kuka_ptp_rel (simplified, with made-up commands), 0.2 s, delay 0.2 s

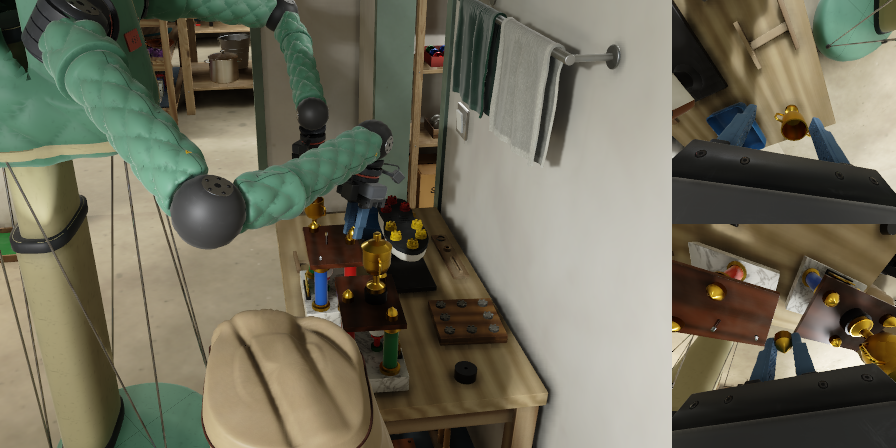R joints 56 52 -73 112 71 -102 22, 644 -278 257, -20 -17 -96, 59 -81 2, 22. L joints 74 45 -109 121 63 -71 -39, 562 140 182, 0 0 -100, -86 52 0, 74. Torso joints 945. Base. Camera 549 -1619 980, 4 88 -46, 100 -4 0

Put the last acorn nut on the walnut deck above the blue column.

R: PTP_REL {A1 -1.27, A2 -0.41, A3 -1.69, A4 1.42, A5 -2.09, A6 0.23, A7 -1.84}
R: GRIP(0.0)
L: PTP_REL {A1 -1.62, A2 2.27, A3 0.59, A4 -0.92, A5 -0.78, A6 0.66, A7 5.20}
